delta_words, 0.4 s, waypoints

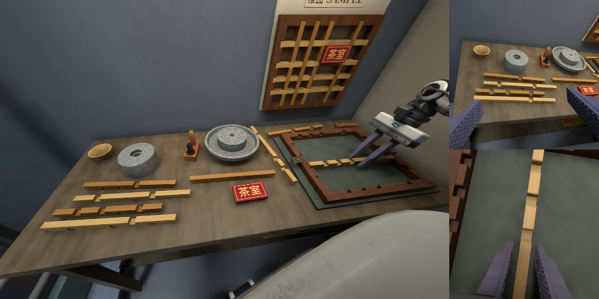R 500 406 390, -33 94 -5, -14 0 99, 33. L -389 114 -45, 21 55 81, 93 -37 1, 128. Base. Head -26 42. Camera 1246, 0 67 74, 100 0 0

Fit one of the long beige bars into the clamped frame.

R left 35 up 29 near 5 tipright 1 close 33 L right 0 B500500500
